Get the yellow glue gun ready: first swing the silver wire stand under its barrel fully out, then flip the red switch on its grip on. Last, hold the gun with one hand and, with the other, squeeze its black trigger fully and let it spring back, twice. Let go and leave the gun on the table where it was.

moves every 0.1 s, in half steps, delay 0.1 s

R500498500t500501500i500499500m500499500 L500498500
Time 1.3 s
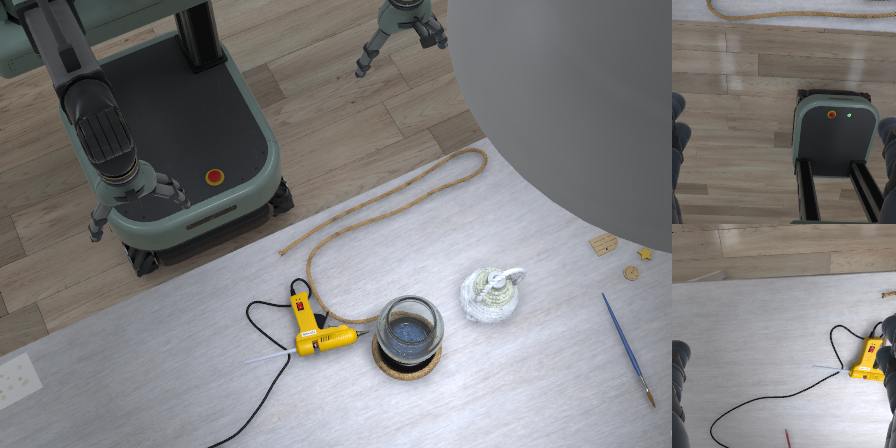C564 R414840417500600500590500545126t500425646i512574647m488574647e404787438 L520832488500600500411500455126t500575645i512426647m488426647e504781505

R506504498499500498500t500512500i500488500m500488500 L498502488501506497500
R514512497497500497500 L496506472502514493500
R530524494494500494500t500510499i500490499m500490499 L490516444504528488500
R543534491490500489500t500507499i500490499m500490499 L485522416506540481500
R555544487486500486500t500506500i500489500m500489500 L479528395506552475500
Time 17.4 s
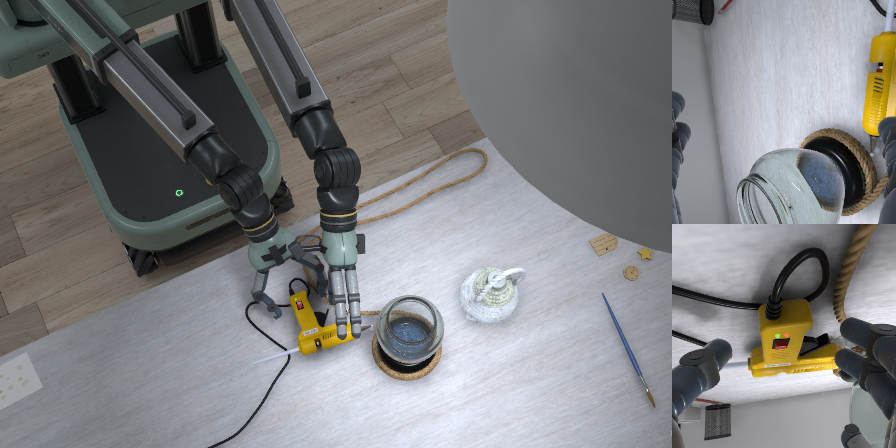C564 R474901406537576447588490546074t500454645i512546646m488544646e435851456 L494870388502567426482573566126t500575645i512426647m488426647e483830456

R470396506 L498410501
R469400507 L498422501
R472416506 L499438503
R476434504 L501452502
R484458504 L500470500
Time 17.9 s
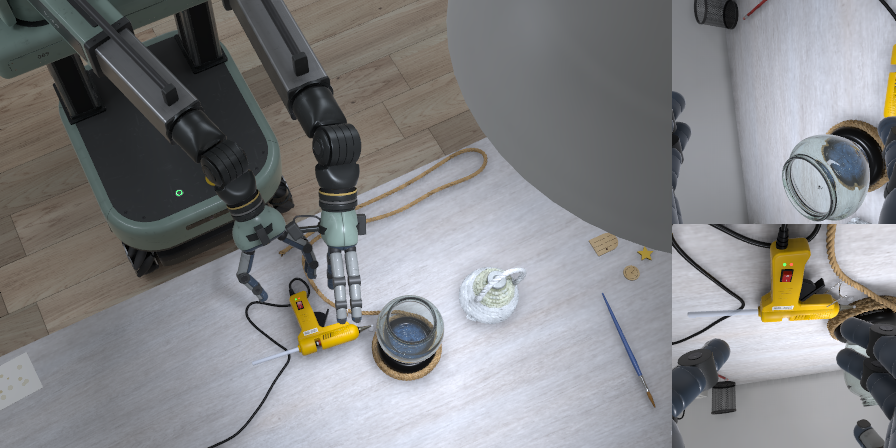C564 R469883407537576447588489546075t500454645i512546647m488545646e430836458 L494853388502567426482573566126t500575645i512426647m488426647e483816456

L500484500
R496490501
hold
hold
hold
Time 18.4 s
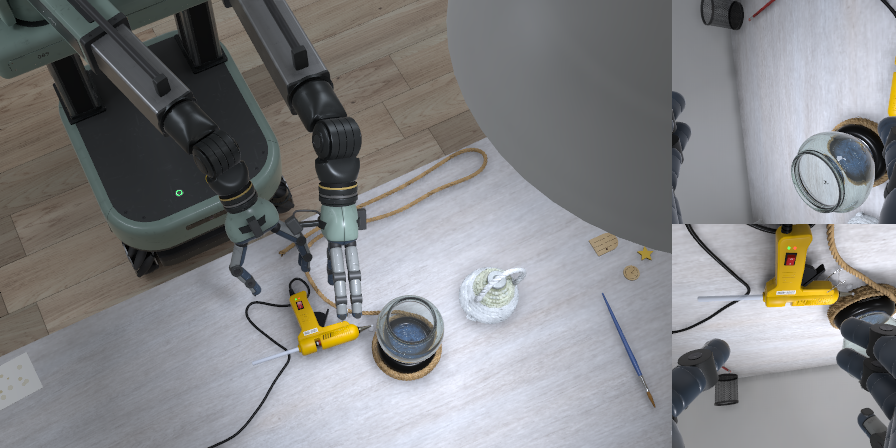C564 R467877407537576447588490546075t500454645i512546647m488545646e428831458 L494850388502567426482573566126t500575645i512426647m488426647e483813456

hold
hold
hold
hold
hold
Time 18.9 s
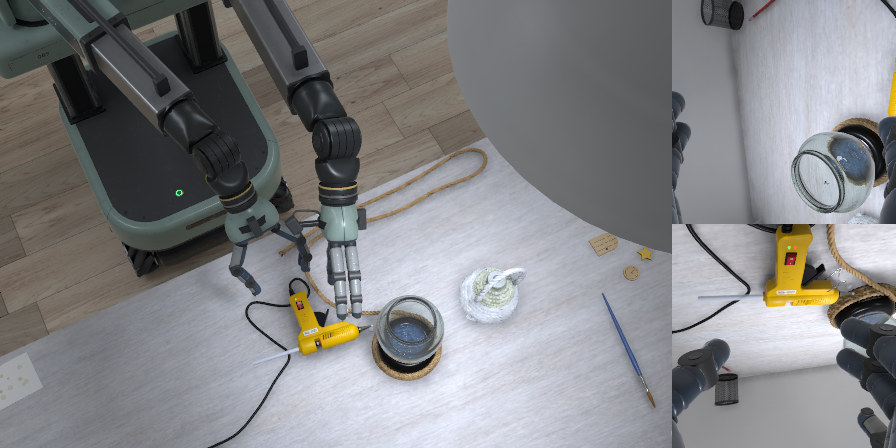C564 R467877407537576447588490546075t500454645i512546647m488545646e428831458 L494850388502567426482573566126t500575645i512426647m488426647e483813456

hold
hold
hold
hold
hold
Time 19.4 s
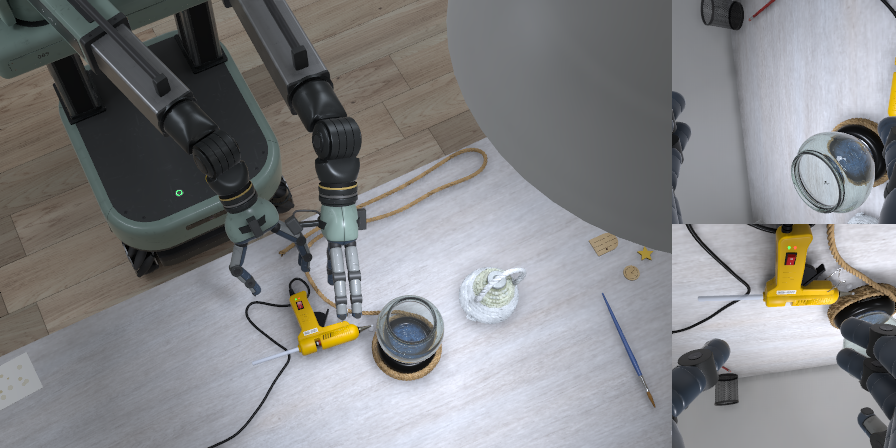C564 R467877407537576447588490546075t500454645i512546647m488545646e428831458 L494850388502567426482573566126t500575645i512426647m488426647e483813456

done
